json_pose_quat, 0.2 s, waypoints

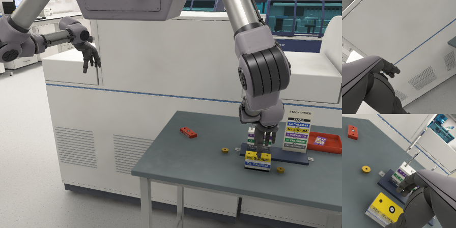R 195 -383 84, 0 0 -100, 100 4 0, 70, tips 15 5 124, 24 89 126, 5 89 126, -15 90 122, -37 89 109. L 397 395 290, 0 0 -100, -100 0 0, 96, tips 15 12 123, 26 -105 124, 5 -106 125, -16 -106 122, -40 -102 103. Base. Camera -837 -344 628, 89 26 -38, 27 -96 -1
{"right": {"position": [0.195, -0.383, 0.084], "rotation": [0.002, 0.693, 0.721, -0.001], "gripper": 0.070, "thumb": [0.015, 0.005, 0.124], "index": [0.024, 0.089, 0.126], "middle": [0.005, 0.089, 0.126], "ring": [-0.015, 0.090, 0.122], "little": [-0.037, 0.089, 0.109]}, "left": {"position": [0.397, 0.395, 0.290], "rotation": [0.000, -0.707, 0.707, 0.000], "gripper": 0.096, "thumb": [0.015, 0.012, 0.123], "index": [0.026, -0.105, 0.124], "middle": [0.005, -0.106, 0.125], "ring": [-0.016, -0.106, 0.122], "little": [-0.040, -0.102, 0.103]}, "base": [0.000, 0.000, 0.000]}

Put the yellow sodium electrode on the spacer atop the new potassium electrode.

{"right": {"position": [0.195, -0.382, 0.072], "rotation": [0.002, 0.691, 0.723, -0.001], "gripper": 0.061, "thumb": [0.015, 0.011, 0.124], "index": [0.024, 0.085, 0.126], "middle": [0.005, 0.084, 0.126], "ring": [-0.014, 0.085, 0.122], "little": [-0.036, 0.084, 0.109]}, "left": {"position": [0.397, 0.395, 0.289]}}
